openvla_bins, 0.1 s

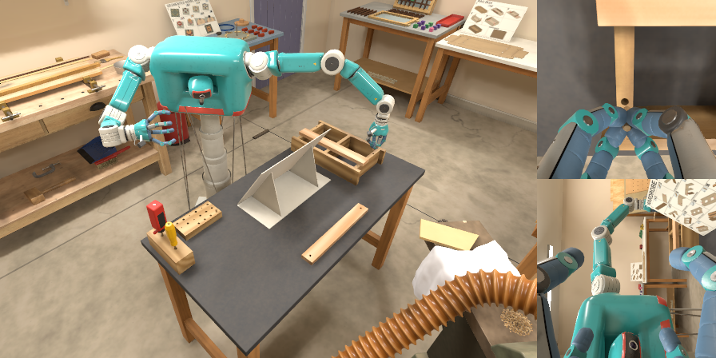R -374 -198 1286, 96 -19 22, -20 9 98, 92, tips 0 -53 123, 53 0 123, 0 53 123, -53 0 123. L 498 -155 1587, -1 76 65, -100 0 -2, 2, tips 0 8 122, 7 0 123, 0 -8 123, -8 0 123. Base. Camera 1033, 1 -76 -65

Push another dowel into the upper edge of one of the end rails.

128 128 128 128 128 128 187 128 128 128 128 128 128 128 128 128 128 128 128 128 128 128 128 128 128 0 128 128 128 128 128 128 128 128 128 128 128 128 128 128 128
